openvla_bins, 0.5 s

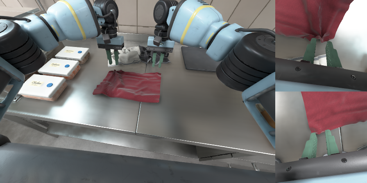R 97 -137 507, -4 73 68, -99 -12 8, 20. L -124 -154 520, -2 74 68, -99 -12 10, 23. Base. Head 6 53. Camera 392, 0 -61 -79

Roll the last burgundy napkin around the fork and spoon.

125 141 117 132 98 96 55 123 139 118 132 98 96 57 128 128 128 128 128
